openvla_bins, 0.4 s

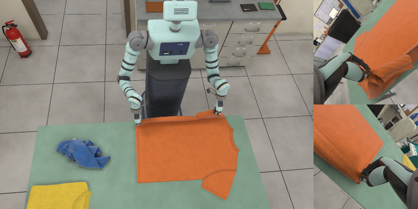R -125 118 1538, -8 30 95, 8 95 -30, 0, tips 14 36 103, 19 47 106, 6 43 103. L 389 48 1521, -7 40 91, -9 -92 39, 0, tips 12 -41 101, 18 -47 105, 1 -45 104. Base. Camera 2289, 6 -49 -87

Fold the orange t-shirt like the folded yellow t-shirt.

129 141 123 139 128 129 1 128 128 128 128 128 128 128 128 128 132 171 109 133 128 129 0 128 128 128 128 128 128 128 128 128 128 128 128
